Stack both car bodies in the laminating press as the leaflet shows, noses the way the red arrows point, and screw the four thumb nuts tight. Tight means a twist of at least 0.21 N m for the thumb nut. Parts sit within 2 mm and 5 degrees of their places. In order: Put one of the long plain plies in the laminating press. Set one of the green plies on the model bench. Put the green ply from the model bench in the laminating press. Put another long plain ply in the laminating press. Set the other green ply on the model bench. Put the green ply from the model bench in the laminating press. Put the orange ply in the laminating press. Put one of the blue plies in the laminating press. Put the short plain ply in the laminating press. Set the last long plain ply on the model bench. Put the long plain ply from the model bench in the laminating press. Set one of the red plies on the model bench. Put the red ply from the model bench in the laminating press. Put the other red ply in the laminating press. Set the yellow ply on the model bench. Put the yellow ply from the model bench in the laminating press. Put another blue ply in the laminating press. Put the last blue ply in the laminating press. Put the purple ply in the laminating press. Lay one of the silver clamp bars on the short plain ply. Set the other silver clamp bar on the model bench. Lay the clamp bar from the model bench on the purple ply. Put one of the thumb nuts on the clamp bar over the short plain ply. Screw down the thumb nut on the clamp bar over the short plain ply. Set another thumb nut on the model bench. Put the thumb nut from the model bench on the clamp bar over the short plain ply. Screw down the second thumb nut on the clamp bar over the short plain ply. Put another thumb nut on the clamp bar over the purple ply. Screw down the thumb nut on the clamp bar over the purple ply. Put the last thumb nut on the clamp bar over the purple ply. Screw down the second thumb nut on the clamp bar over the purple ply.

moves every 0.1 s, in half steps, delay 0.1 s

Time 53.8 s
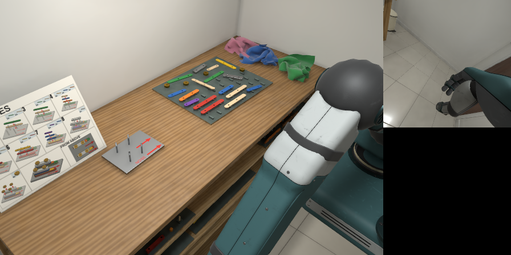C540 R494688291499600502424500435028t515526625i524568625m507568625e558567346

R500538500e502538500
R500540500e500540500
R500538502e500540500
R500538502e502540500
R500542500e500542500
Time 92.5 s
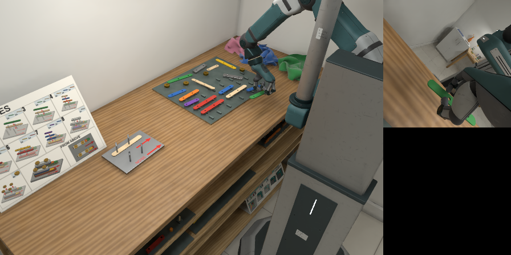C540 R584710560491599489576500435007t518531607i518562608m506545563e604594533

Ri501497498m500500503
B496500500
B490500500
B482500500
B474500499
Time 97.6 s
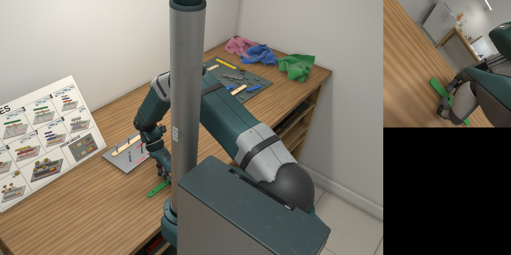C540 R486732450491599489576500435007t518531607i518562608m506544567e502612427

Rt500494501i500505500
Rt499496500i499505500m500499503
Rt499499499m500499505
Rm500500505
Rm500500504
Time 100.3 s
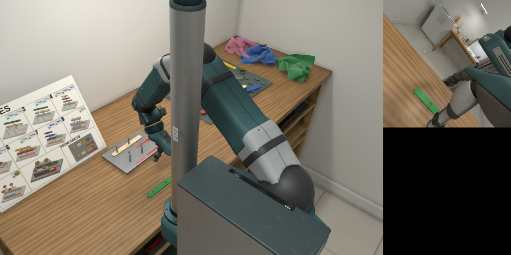C540 R486713450491599489576500435096t515489623i524604625m506604625e506597422

hold
R500500498501496504500t500517501i500490500m500487500
R500498498500488512500t500518502
R499498496498478520500t500516501i500491499m500487500
R499498492499470528500t500513500i500491499m500487500
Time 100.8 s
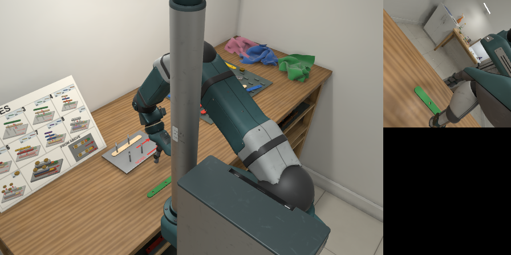C540 R486713449487599489578503438079t515501624i524594626m506595625e507596422

R499498492500464533500t500512500i500488500m500488500
R497498491502460533500t500512500i500487500m500488500
R498498491502458533500t500510500i500488500m500488500
R496498491504456531500t500509500i500488500m500488500
R496498491507456530500t500509500i500488500m500488500
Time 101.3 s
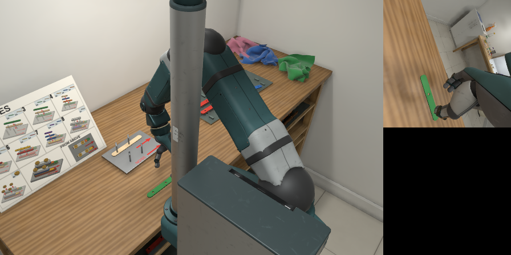C540 R485712447466592482590527466043t515519624i524577625m506577625e511587418

R496498491507454528500t500499500i500499500m501500500
R496498491508454526500t501504499i500498499m500498499
R496498491510454524500t500504500i500496500m500496500
R496498491510452522500t500504500i500496500m500496500
R496498491510452522500t500503500i500497500m500497500
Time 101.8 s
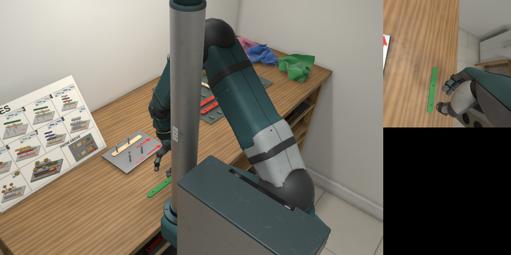C540 R483712444453583469585552511024t515528624i524566625m506566625e515579413

R493498493513452521500t500503500
R493498493515452519500t500499500i500501500m500501500
R494498491515450517500t500503499i500499500m500499500
R494498491516450515500t500499500i500501500m500501500
R491498492516452513500t500504500i500499500m500499500
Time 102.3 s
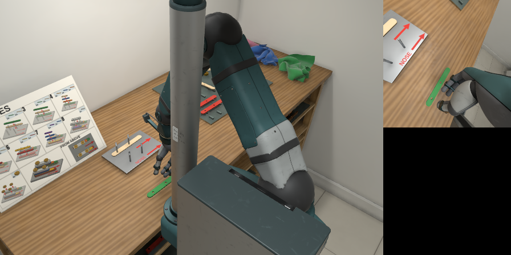C540 R481711442456580458560560552020t515530624i524565625m506565625e517575410

R491496492518452511500t500507498i500497499m500497499
R492496490520450512500t501510498i499496499m500496499
R492498488521450510500t500496501i500500501m500500501
R492498490521452508500
R492496490521452506500m500502501
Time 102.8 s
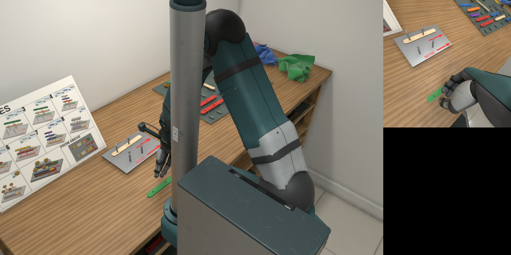C540 R480711440467583455528554579011t516536623i523563625m507562624e517573407

R492496488523452506500
R490496488524452504500t500499500
R490496488524452502500
R490496488526454503500
R490496486526454503500
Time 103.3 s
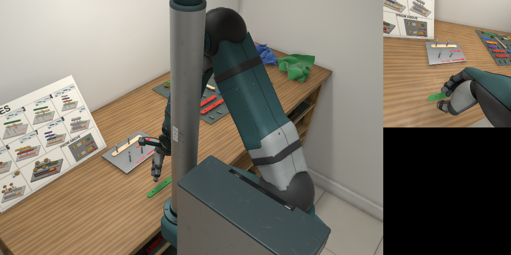C540 R478710438483591462487536592020t515529624i524564626m507564625e517572405

R491498484526454501500
R491498484529454499500
R492498486531456499500
R493498484529458499500
R493498484529460497500
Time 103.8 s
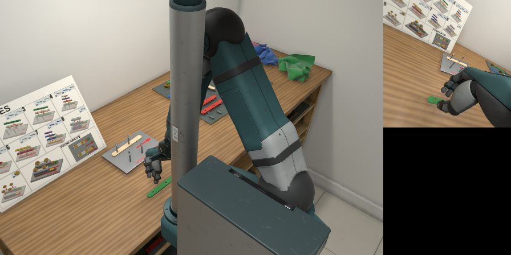C540 R476710435495598482449513585020t515529624i524564626m507564625e516571402

R492498486527464499500
R494498489523470498500
R496500491514480499500
hold
hold
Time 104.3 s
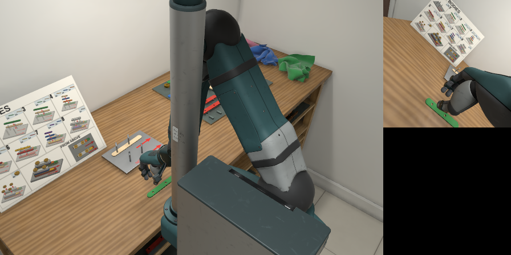C540 R475709433500600503426498568020t515529624i524564626m507564625e513571401

hold
B500500505
B500500518
B500500534
B500500542
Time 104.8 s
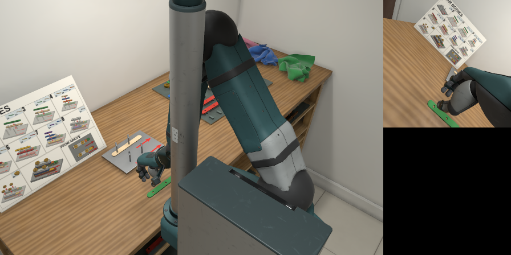C540 R472709431499600503424497565020t515529624i524564626m507564625e512571400

B500500537
B501500520
B508500505
B523500498
B537500499
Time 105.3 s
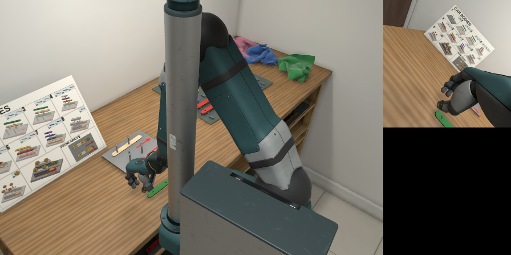C540 R468709427499600504419498558020t515529624i524564626m507564625e510571400

B542500499
B537500500
B523500500
hold
hold
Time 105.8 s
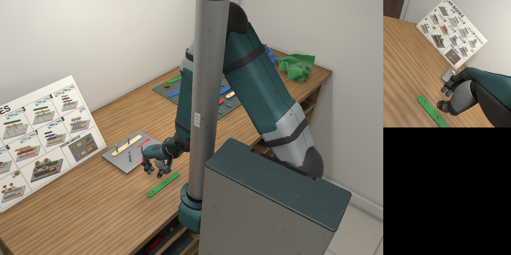C540 R477709440499600503419498558020t515529624i524564626m507564625e519571413

hold
hold
hold
hold
hold
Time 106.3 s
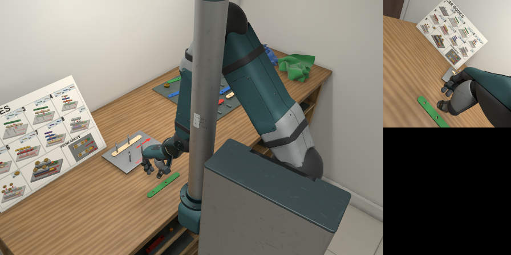C540 R476709440499600503419498558020t515529624i524564626m507564625e518571412

hold
R516500515500506500500
R532502531500512500500
R540502539500514500500
R536502538500514500500
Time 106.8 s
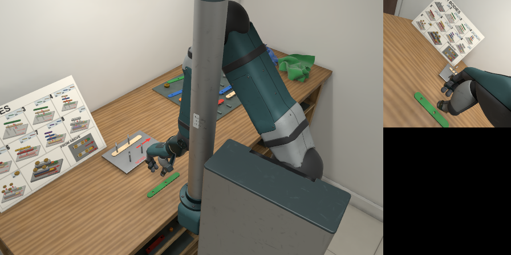C540 R482710445499600503423498564020t515529624i524564626m507564625e521571415

R524500524
hold
R503500503
hold
hold
hold
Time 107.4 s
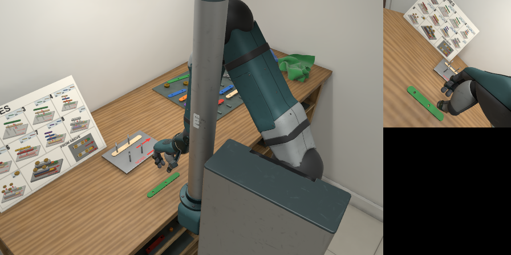C540 R485710448500600503425498566020t515529624i524564626m507564625e522572417

R495514494
R489530488499498502500
R482546482498496501500
R479554479498496501500
R485552481499496502500
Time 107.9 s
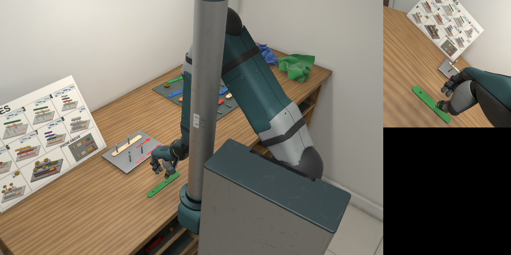C540 R482717445499600502424498565020t515529624i524564626m507564625e517576419

R491544487499498502500
R496536493
R497530497
R499518498
hold
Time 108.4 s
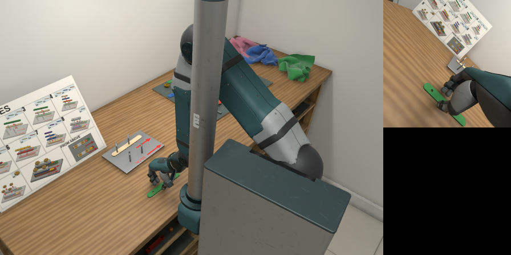C540 R480727443498600502423498564020t515529624i524564626m507564625e509587424

hold
hold
R500500500
R499504502
R500506500
R500506500
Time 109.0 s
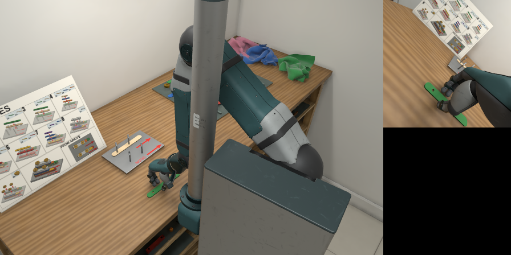C540 R480728443498600502423498564020t515529624i524564626m507564625e508588424

R500504500
R500500500
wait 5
Rt500503500i500496500m500497500
Rt500505500i500493500m500495500
Rt500505500m500495500
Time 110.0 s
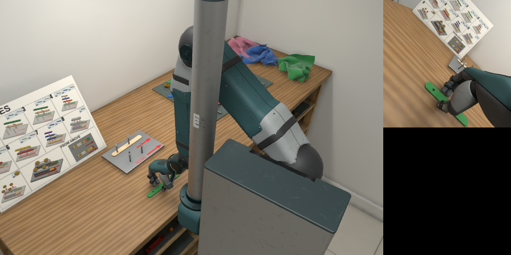C540 R480728443498600502423498564017t515530625i524562626m507563626e508588424

Rt500505500i500495500m500494500
R502502501t500500499i500499499m500494500
R502504501t500503499i500496499m500499499
R502506499t500507498i499495498m500498498
Rt500508498i499495499m499498498
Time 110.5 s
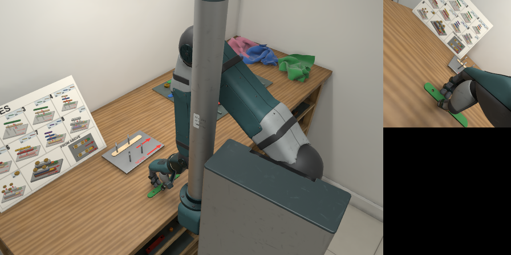C540 R480728443498600502423497564010t515532624i524557626m507558625e508588424

R501506498
Rt501505499
Rt501506498i500497499m500497499
Rt501508498i499496499
hold
Rt501510497i499495498m500496498
hold
R502506501
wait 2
R500492500
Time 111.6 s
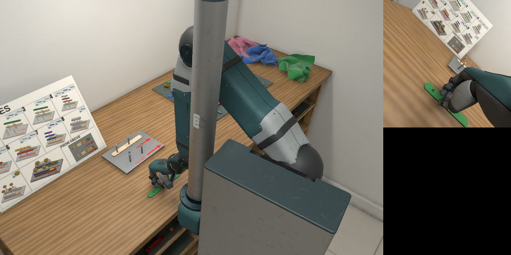C540 R480728443498600502423497564005t515536624i524555625m506557625e508588424

R501478498
R500454500
R498434506
R482434530500504500500
R465448560500506500500
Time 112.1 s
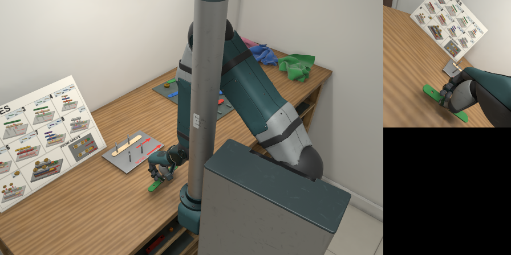C540 R479718444498600502424497564004t514536624i523554625m506558625e513580420

R452468584500508500500
R446480594500508500500
R445486598500508500500
R446488601500508500500
R446488601502508501500
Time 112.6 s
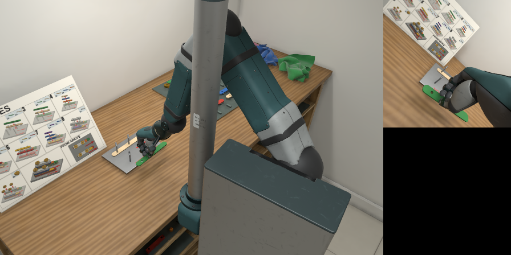C540 R467711467498600502428498570004t514536624i523553625m506558625e517578422

R447486599501506502500
R448486595501506502500
R450488587502506501500
R459492573
R470494556502502501500
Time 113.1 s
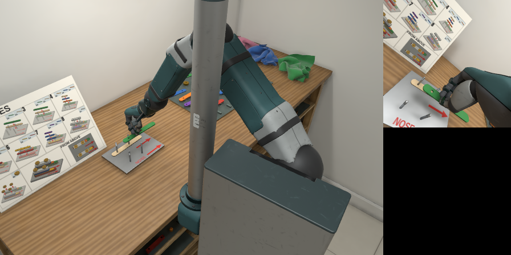C540 R452708493498600502432498574002t515538623i523550623m507559625e514589431

R484494531
hold
R502500501
hold
hold
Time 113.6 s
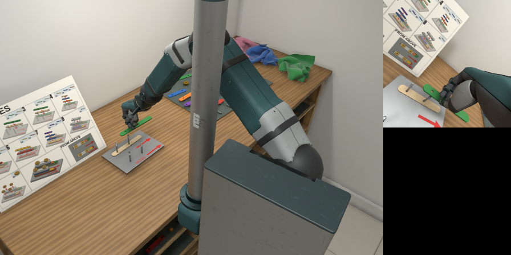C540 R450707497498600502433497574002t515538623i523550623m507559625e514591433

hold
B504500495
B513500482
R503500503499502502500 B523499466
B528499459
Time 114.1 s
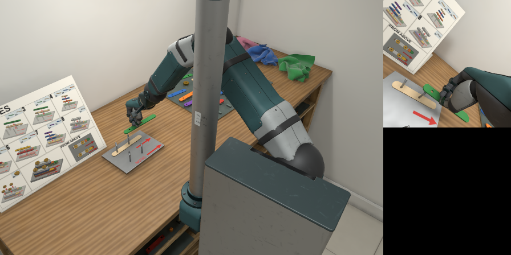C540 R460707506498600503437497577002t515538623i523550623m507559625e520591438

B523499467
hold
R493498493
hold
hold
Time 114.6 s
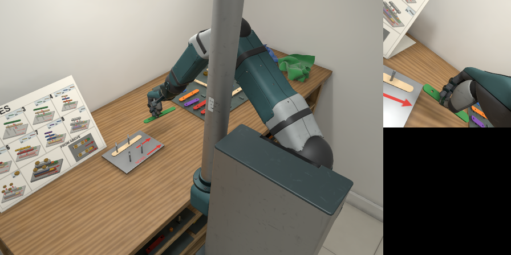C540 R471707515498600503442496581002t515538623i523550623m507559625e528591445

hold
hold
hold
hold
R498500498
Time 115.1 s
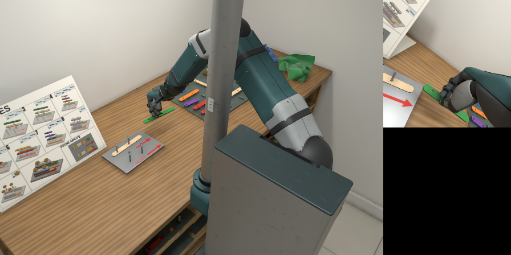C540 R471707516498600503442496581002t515538623i523550623m507559625e528591445

R485500485500496500500
R467498469500494502500
R448498453502490502500
R436498443501488504500
R425498435499486504500
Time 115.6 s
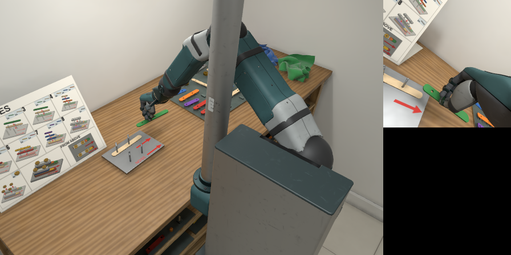C540 R463707509496600503437495578002t515538623i523550623m507559625e525590442

R422496430499486504500
R424498430499484504500
R429498435499486504500
R439498446499488504500
R453498456499492504500
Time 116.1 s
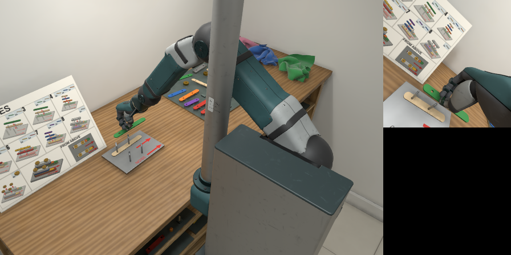C540 R442706492493600502428493569002t515538623i523550623m507559625e515591434

R474500475500496502500
hold
hold
R498498498
hold
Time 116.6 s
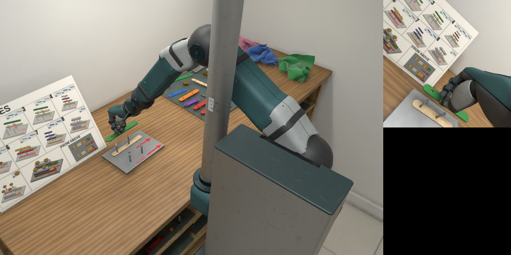C540 R439706489492600502426493567002t515538623i523550623m507559625e514592433

hold
R510510502
R518520503502500498500
R516524503
R508522502
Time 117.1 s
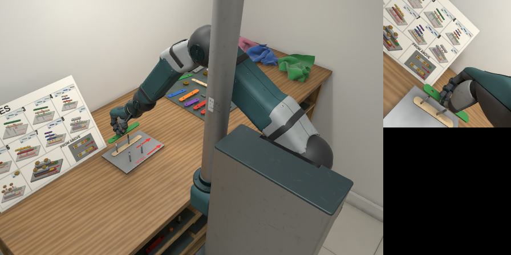C540 R441709489492600502426493567002t515538623i523550623m507559625e514593434

R504514499
hold
hold
hold
R500502502
R502506502
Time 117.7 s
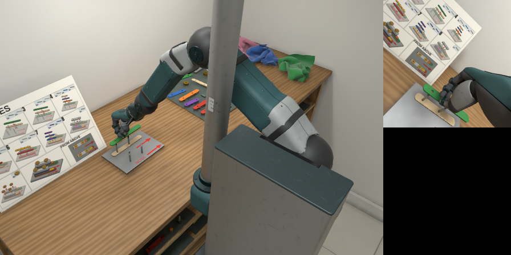C540 R442711489492600502426493567002t515538623i523550623m507559625e513594434

R502506500
R500504500
R500504500
hold
hold
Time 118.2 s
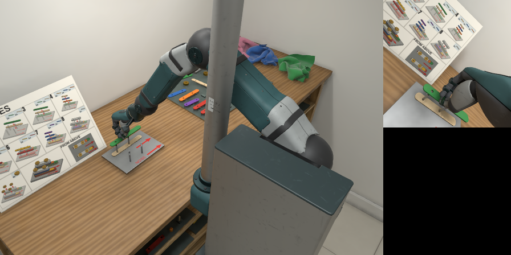C540 R442713489492600502426493567002t515538623i523550623m507559625e513595435

R502500498
R502502498
R500502500
R500502502
R500504500
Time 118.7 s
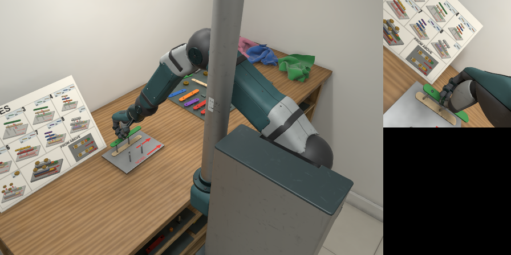C540 R442713489492600503426493567002t515538623i523550623m507559625e513595435

hold
hold
hold
R500504500
R500510500
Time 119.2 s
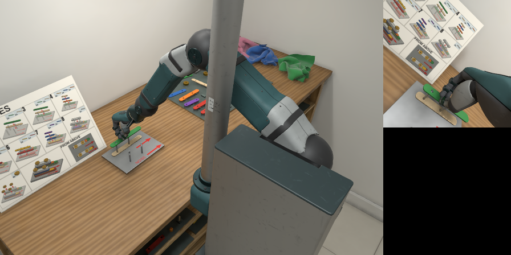C540 R442714489492600502426493567002t515538623i523550623m507559625e513596435

R500512500
R500510500
R500508500
R500506500
R500504500
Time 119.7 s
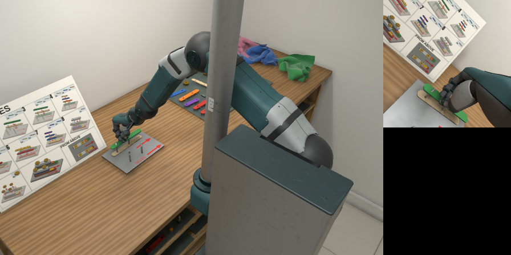C540 R442717489492600502426493567002t515538623i523550623m507559625e512598436

R500504500
hold
hold
Rt501502499i500502501m500500501
Rt501501500m500502501
